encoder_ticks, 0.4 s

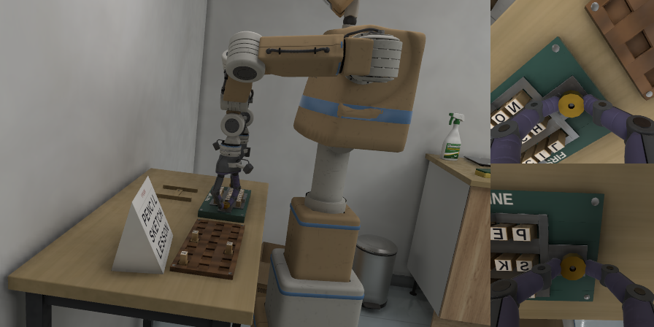R joints 84 15 -120 112 -63 -18 -76, 281 -162 44, 2 -1 -100, -16 -99 1, 19, tips 0 -18 145, 0 18 145. L joints 88 -9 -124 87 -56 0 52, 315 46 43, -1 0 -100, 70 72 0, 19, tips 0 17 145, 0 -18 145. Torso joints 634. Base. Camera 377 1202 443, -9 -97 -23, -99 7 11
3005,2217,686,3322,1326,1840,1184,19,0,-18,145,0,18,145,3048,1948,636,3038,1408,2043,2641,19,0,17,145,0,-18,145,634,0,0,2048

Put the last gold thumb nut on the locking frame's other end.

2957,2231,760,3294,1253,1842,1776,5,0,13,128,0,-27,116,3064,1937,614,3040,1428,2058,2017,4,0,-12,130,0,26,116,634,0,0,2048
